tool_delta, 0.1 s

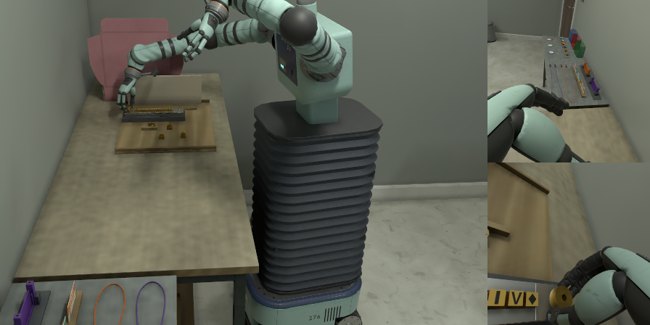R -427 798 1986, 0 100 0, -52 0 -85, 21, tips 12 20 105, 18 54 106, 3 53 106. L -151 402 1440, -78 63 -4, -24 -24 94, 81, tips 13 10 103, 18 -89 104, 3 -89 105. Base. Camera 860, 1 46 89, 100 -2 0

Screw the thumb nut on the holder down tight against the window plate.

R500500501500500546483t502512497i500491498m500497498 L500500499
